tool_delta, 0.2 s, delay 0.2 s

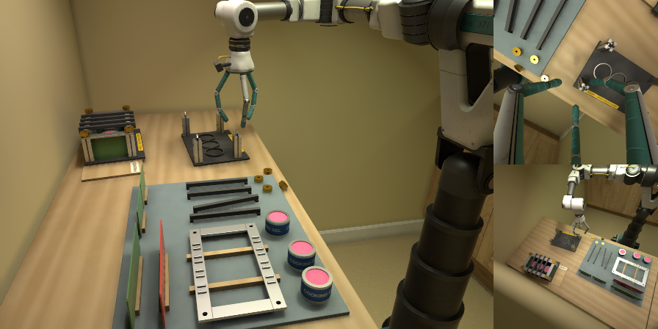R -20 374 1063, -1 100 1, -29 -1 96, 66, tips 0 -40 199, 34 19 199, -34 20 199. Base. Camera 521, 0 44 90, 100 -1 0

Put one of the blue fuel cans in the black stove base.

R507374485500500510501t500500500i501500500m499500500 B500500500
